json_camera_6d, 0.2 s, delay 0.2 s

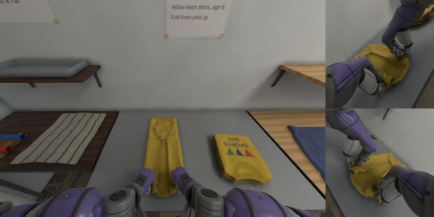R 61 333 479, -3 72 69, -36 -65 67, 0, tips 15 36 125, 22 51 126, 1 52 126, -13 47 122. L -57 336 475, 3 72 69, -36 65 -67, 1, tips 16 -35 125, 21 -51 126, 6 -51 125, -13 -47 121. Base. Head 0 40. Camera 582, 0 -77 -64
{"right": {"position": [0.061, 0.333, 0.479], "rotation": [-0.933, 0.230, -0.278, -0.360, -0.653, 0.667], "gripper": 0.000, "thumb": [0.015, 0.036, 0.125], "index": [0.022, 0.051, 0.126], "middle": [0.001, 0.052, 0.126], "ring": [-0.013, 0.047, 0.122]}, "left": {"position": [-0.057, 0.336, 0.475], "rotation": [0.933, 0.231, -0.275, -0.358, 0.653, -0.667], "gripper": 0.001, "thumb": [0.016, -0.035, 0.125], "index": [0.021, -0.051, 0.126], "middle": [0.006, -0.051, 0.125], "ring": [-0.013, -0.047, 0.121]}, "base": [0.000, 0.000, 0.000], "head": [-0.002, 0.700]}

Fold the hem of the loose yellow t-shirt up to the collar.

{"right": {"position": [0.062, 0.327, 0.475], "rotation": [-0.933, 0.231, -0.276, -0.359, -0.651, 0.669], "gripper": 0.000, "thumb": [0.020, 0.077, 0.103], "index": [0.018, 0.027, 0.113], "middle": [0.005, 0.039, 0.119], "ring": [-0.012, 0.047, 0.122]}, "left": {"position": [-0.057, 0.331, 0.472], "rotation": [0.934, 0.232, -0.274, -0.358, 0.651, -0.669], "gripper": 0.000, "thumb": [0.020, -0.074, 0.103], "index": [0.018, -0.025, 0.113], "middle": [0.005, -0.039, 0.118], "ring": [-0.013, -0.047, 0.121]}, "base": [0.000, 0.000, 0.000], "head": [-0.002, 0.700]}
